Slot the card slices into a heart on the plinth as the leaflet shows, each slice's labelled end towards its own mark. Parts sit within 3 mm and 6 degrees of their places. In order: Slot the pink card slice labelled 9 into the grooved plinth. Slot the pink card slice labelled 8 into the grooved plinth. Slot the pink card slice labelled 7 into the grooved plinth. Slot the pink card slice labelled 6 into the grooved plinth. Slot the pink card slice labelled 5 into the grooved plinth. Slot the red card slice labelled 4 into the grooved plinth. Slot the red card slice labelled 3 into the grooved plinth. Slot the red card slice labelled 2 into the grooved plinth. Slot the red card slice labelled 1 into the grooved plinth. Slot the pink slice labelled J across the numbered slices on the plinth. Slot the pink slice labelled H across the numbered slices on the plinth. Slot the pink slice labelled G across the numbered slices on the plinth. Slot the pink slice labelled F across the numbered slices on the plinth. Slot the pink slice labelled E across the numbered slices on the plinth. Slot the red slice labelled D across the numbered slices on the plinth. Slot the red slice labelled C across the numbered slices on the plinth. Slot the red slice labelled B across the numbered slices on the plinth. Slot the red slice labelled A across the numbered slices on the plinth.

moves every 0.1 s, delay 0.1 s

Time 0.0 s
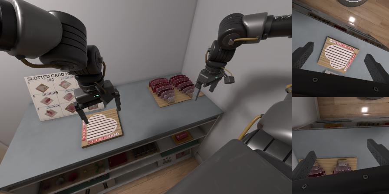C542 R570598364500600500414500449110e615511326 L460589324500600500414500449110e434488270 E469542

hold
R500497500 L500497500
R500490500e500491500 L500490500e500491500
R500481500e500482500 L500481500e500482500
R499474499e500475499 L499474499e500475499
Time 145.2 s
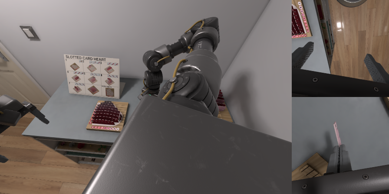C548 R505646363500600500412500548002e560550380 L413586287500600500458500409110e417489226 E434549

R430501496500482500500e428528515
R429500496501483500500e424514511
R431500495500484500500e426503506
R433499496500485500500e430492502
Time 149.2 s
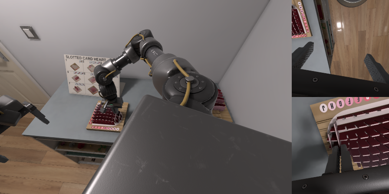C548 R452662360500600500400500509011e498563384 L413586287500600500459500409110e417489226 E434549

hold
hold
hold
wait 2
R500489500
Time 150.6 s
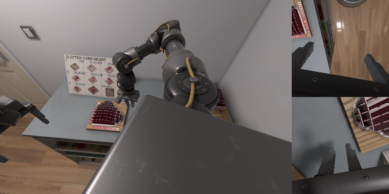C548 R479648363499600501405499531024e525555388 L413586287500600500458500409110e417489226 E434549

R569500507499520499500
R568500507500521500500
R569500507500522500500
R570500507500523499500e576494462
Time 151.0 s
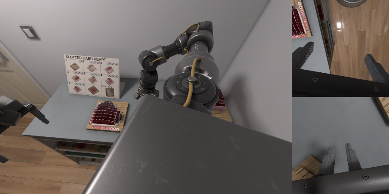C548 R506648366499600500417499556024e556554382 L413586287500600500459500409110e417489226 E434549

R570499507500523499500e572496455
R569500507500523500500
R569500507500523500500
R569500508500523499500e550492447
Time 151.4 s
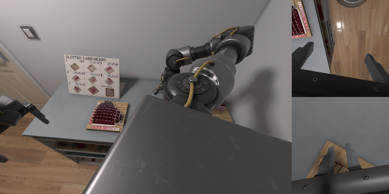C548 R534648369500600500439500579024e584552364 L413586287500600500459500409110e417489226 E434549

R569499508500523499500e542494448
R569500508500522500500
R569500508501522500500
R569500508501521500500e523493458
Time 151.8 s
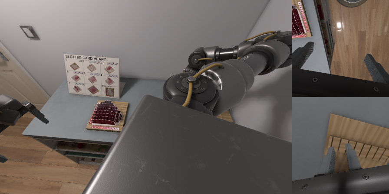C548 R561647373500600500466500594024e602548344 L413585287500600500459500409110e417489226 E434549

R569500507500520499500e517495466
R569500507500518500500e509487478
R567500507500517500500e501472492
R566499508500515499500e495467503
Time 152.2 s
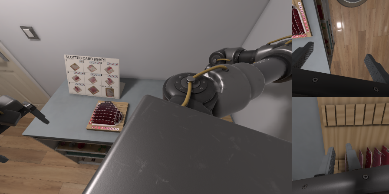C548 R588648376499600500492500600024e609546330 L413586287500600500458500409110e417489226 E434549

R561499508501512499500e492475510
R549499506501508499500e495487507
R536499504501505500500
R519499502500503500500
